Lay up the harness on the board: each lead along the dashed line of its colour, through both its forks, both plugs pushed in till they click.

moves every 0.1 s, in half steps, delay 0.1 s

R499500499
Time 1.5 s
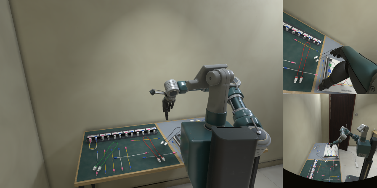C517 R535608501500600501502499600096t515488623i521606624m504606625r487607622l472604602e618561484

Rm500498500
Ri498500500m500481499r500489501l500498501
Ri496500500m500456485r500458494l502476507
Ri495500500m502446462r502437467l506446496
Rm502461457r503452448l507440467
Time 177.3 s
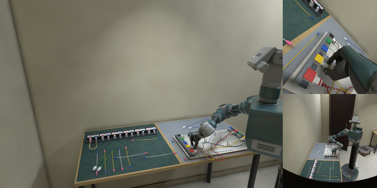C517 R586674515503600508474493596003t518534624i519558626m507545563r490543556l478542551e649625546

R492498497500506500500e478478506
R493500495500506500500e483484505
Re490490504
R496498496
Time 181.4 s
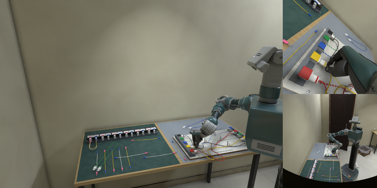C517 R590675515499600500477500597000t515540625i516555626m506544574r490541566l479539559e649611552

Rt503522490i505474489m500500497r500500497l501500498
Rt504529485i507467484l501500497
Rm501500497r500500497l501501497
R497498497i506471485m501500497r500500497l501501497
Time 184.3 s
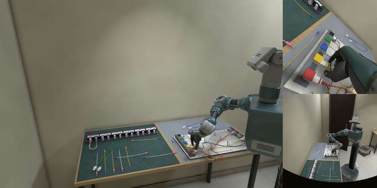C517 R588674514499600500477500597015t515527624i515570625m507543573r490540566l479539560e646611551

R501450507499504496500
R503428521496506490500e509454513
R507416544495508483500e521430521
R512418567493510480500e534404523
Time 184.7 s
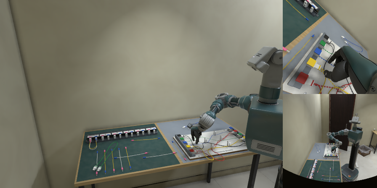C517 R589663518504600498480502598013t515527624i515567626m507544574r490540566l479539560e647606553

R516436590494508484500e557408519
R521456605496504490500e581436513
R524480618500500497500e595472504
R525494625503498503500e601488499
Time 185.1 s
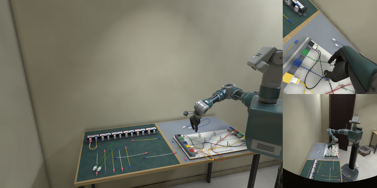C517 R593652537514599494484508598013t515527624i515567626m507544574r490540566l479539560e658590557

R526502626505496509500e600500492
R526504626506494510500
R528508625506492510500
R525512622506492510500
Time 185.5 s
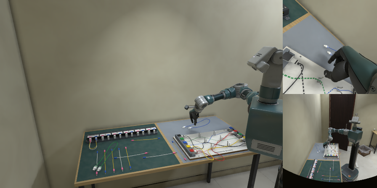C517 R598652563509600497481504598013t515527624i515567626m507544574r490540566l479539560e678589555

R523522610506494510500
R521534599504496510500
R516548582502496509500
R513554566502498506500
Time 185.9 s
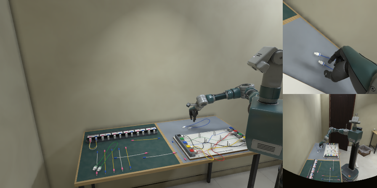C517 R602657583504600500477501597013t515527624i515567626m507544574r490540566l479539560e688589553

R510548545501498504500
R504534526501500504500
R502516509
R500506500
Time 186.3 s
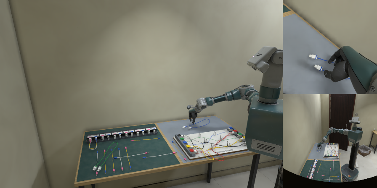C517 R604666594500600500476500597013t515527624i515567626m507544574r490540566l479539560e688591552

hold
hold
hold
R499508496500498500500
R499520496500496500500e490496504
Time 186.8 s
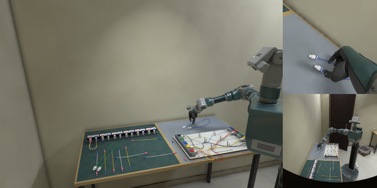C517 R604667594500600501476499597013t515527624i515567626m507544574r490540566l479539560e688591552

R496538496500494500500e487504503
R495546497500494500500
R496550496500494500500
R497538497
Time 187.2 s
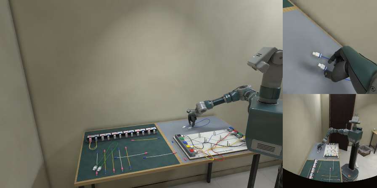C517 R603674594500600500473500596013t515527624i515567626m507544574r490540566l479539560e686592553

R499524496
R500514497
hold
hold
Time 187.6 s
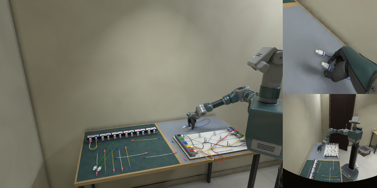C517 R603680594500600500471500596013t515527624i515567626m507544574r490540566l479539560e684594553

hold
Rt500505500i500494500
R500500497
Rt500505500i501493500
R502502496t500504500i501492499
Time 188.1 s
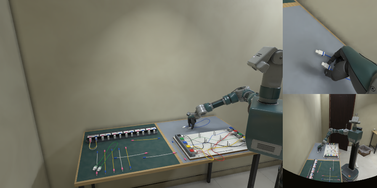C517 R603680594500600500471499596007t515531624i515562626m507544574r490540566l479539560e684594553

R502502496t500504500i501492499
Rt501502499i501494498
Rt501510497i502488496m500500498r500500498l500500498
Rt502517494i503483493m500500497r500500497l500500497
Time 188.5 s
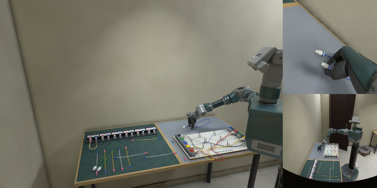C517 R603680594499600501471499596004t515533625i516559626m507544574r490540566l479539560e684594553

Rt502519493i503481493m500500497r500500497l501500497
Rt502519493m500500497r500500497l501501497
Rm500500497r500500497
Ri504481492m500500497r500500497l500500498
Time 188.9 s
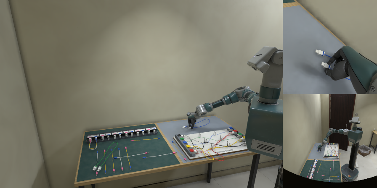C517 R603680594499600500471499596002t515534624i516558626m507544570r490540562l479539556e684595553

Rm500500497r500500497l500500498
R500502497
Rt502517494m500500497r500501498l500501498
hold
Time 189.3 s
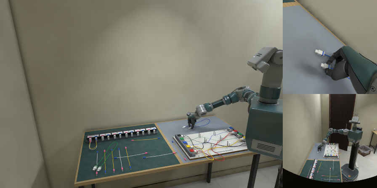C517 R603680594500600501472499596002t514534624i519558626m507544566r491540559l479540553e684595553

Rt505518494m500500497r499501498l500501498
R499500496
R499488496
R499470496t505518494m500501499r500502499l500501499
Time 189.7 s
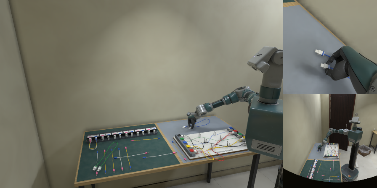C517 R603680594500600500471500596002t514534624i520557626m507544563r490541557l478541551e684595553

R500440497
R500414497500498500500
R493392498501494499500
R489378499501490499500t506518494
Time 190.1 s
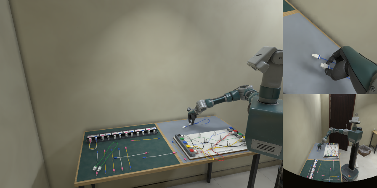C517 R603670594500600500471500596003t515534624i520557626m507545562r490543556l478542550e687592553

R483366502504486499500e516470497
R480358502504482499500e510472499
R477354501504478499500e501474499
R477354501504478499500e494476500
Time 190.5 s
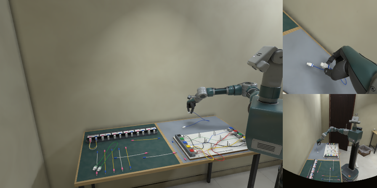C517 R599640595500600503461497592003t517533624i520557626m507545562r490543556l478542550e691586552

R476350503503478500500e483472505
R474350501503476500500e478472506
R475350498504474499500e471468507
R478352496504474499500
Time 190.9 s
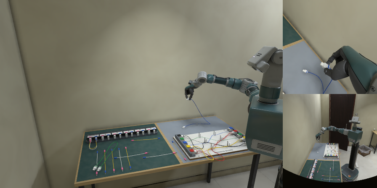C517 R595614596500600505448496585003t517533624i520557626m507545562r490543556l478542550e688581553

R479352492506474500500t504519493
R482352489507472499500
R485354484509470498500
R487356479510470496500e455444497
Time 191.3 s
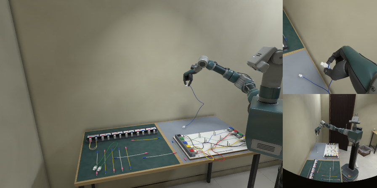C517 R591581595500600510431493572003t518533624i520558626m507545562r490543556l478542550e681573554

R491366478510470496500
R497374479512470495500
R503390482514470495500
R505400485516470497500
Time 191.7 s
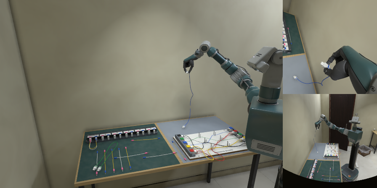C517 R589557592500599516419491558003t518534624i520558626m507545562r490543556l478542550e671562553

R511412488516470497500
R512418489519470497500e485460486
R511422488519470497500e487462485
R506424486518470500500e484462485
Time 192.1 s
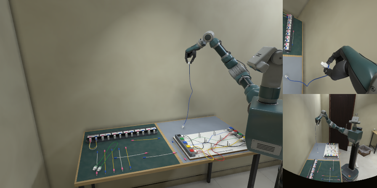C517 R591539591498596526408488538003t519534624i520558626m507545562r490543556l478542550e666554551

R496430480518470500500e480466486
R480436475520468498500
R458448462520468498500
R436460452518468500500
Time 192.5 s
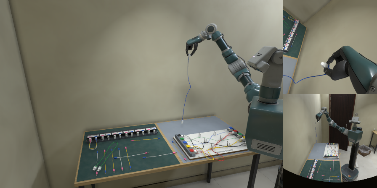C517 R590524588493592538402486516003t519534624i520558626m507545562r490543556l478542550e662546547

R416472441518470500500
R403480433520468498500
R398488424520466498500e444486482
R400494417517466498500e446488481
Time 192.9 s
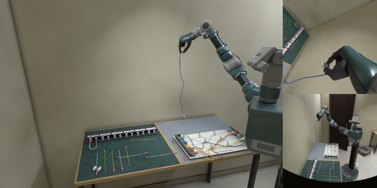C517 R571517576483586548402487489003t519534624i520558626m507545562r490543556l478542550e652542544

R405500411516464497500e445490480
R407504404516462497500e440494478
R411508400514460495500e441496475
R414510397516460494500
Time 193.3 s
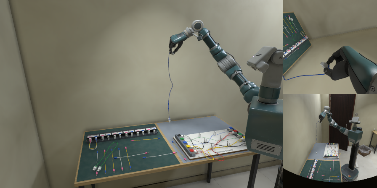C517 R550517559472581552407492463003t519534624i520558626m507545562r490543556l478542550e640539540

R416508396516460494500
R417510397517460495500
R425514403516460494500
R439518413517462493500
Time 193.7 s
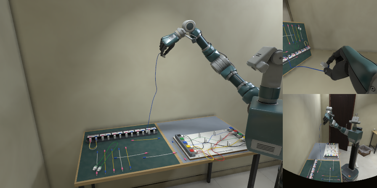C517 R532520539462577552421502438003t519534624i520558626m507545562r490543556l478542550e626538533

R463528431513466491500e466504480
R492540451512470489500e486512502
R527552479508474485500e510524526
R555562499507476481500
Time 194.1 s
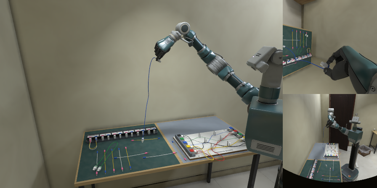C517 R525525527456575549436513424003t519534624i520558626m507545562r490543556l478542550e619539529

R580572518504480478500
R592576525501482477500t504519493i499482493
R599578530501486477500
R603576532500486479500
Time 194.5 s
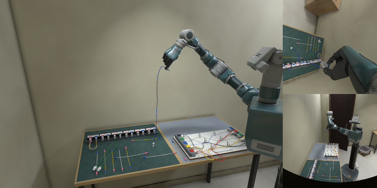C517 R539539530459579546451523416003t519534624i518558626m507545562r490543556l478542550e627547539

R606574532497488481500t500518494i503483494e579554553
R607572533494490484500e588554548
R608570535492490485500t497517494i503482493e592556541
R608570535491490487500e594558534
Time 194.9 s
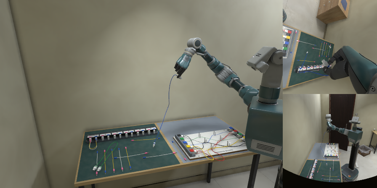C517 R560554537465584542462528412002t523536624i516559626m507545562r490543556l478542550e643558550

R606572535492492488500
R604574533494494490500t497516494i503480492
R604576533492494491500
R601578533491494492500
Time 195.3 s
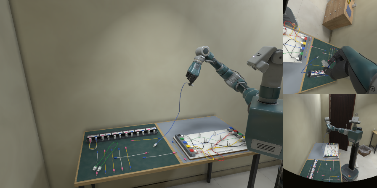C517 R585571545470589535470526408002t520535624i515559626m507545562r490543556l478542550e663570555

R599582533491494492500
R596584530492494494500
R592586528491494492500
R589590528489494491500t498517494i504480492
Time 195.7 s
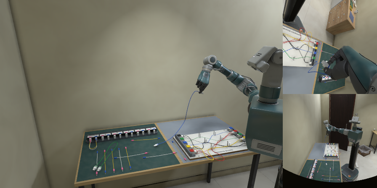C517 R602586551472592528474521406002t519535624i515559626m507545562r490543556l478542550e685580553

R583596528488492489500
R579602526489490488500
R575604524489488488500
R574602526490488485500
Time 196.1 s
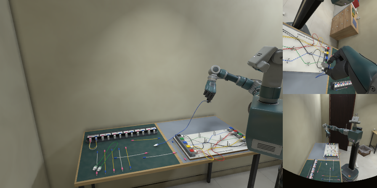C517 R622609557478596519482515403002t516535624i518559626m507545562r490543556l478542550e703583546

R574600526490488485500
R575598524492488485500
R578596525492490485500
R579592526494492487500
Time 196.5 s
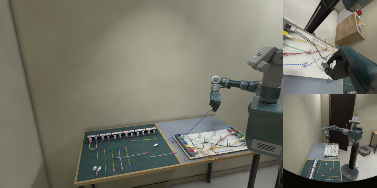C517 R637630562486598510492509401002t515535624i518559626m507545562r490543556l478542550e711583542

R579590526494492487500e513504494
R578588525494490487500
R570588521494492487500
R563588519494492487500
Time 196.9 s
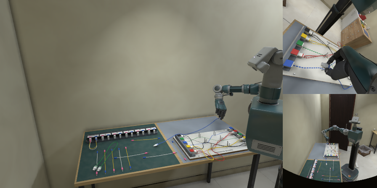C517 R654648567494600504499504400002t515535624i518559626m507545562r490543556l478542550e713583540

R550588514494492490500t503517494
R539586511493494493500
R528576507495496494500
R518564503496498496500
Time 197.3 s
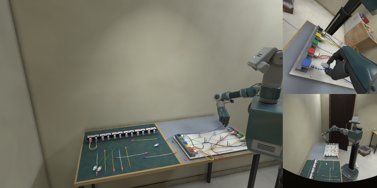C517 R664666570501600498503498400002t516535624i518559626m507545562r490543556l478542550e710585542

R510542499
R506524498
R503508497t504517494
R500502497
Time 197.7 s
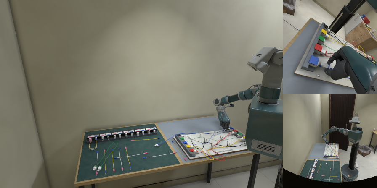C517 R666675571502600497504497400002t516535624i518559626m507545562r490543556l478542550e707588544

hold
hold
hold
hold
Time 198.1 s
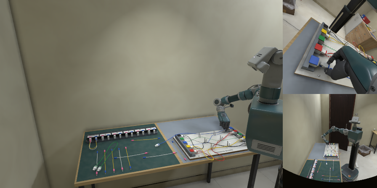C517 R666675571502600497504497400002t517535624i518559626m507545562r490543556l478542550e707588544

hold
hold
hold
hold
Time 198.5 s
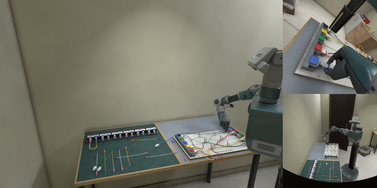C517 R666675571502600497504497400002t517535624i518559626m507545562r490543556l478542550e707588544

hold
hold
R506498498495482507500
R510498499492468512500
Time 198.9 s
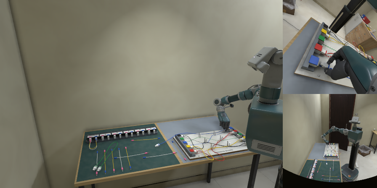C517 R666675571502600497504497400002t517535624i518559626m507545562r490543556l478542550e707588544

R511498501494474508500
R508498501
R510498499500498500500
R510498499
